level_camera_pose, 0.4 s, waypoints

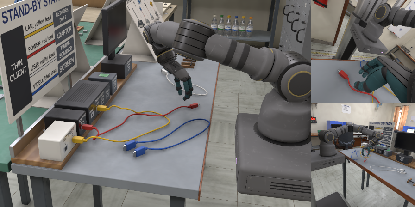R 99 494 1121, 15 98 9, 53 0 -85, 23, tips 12 21 105, 18 57 105, 3 57 105. Base. Camera 552, 1 43 90, 100 -2 0
R525624530515598509553500415023t500500500i500500500m500500500 B500500500

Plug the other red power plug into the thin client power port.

R533632534515599509550501414023t501499500
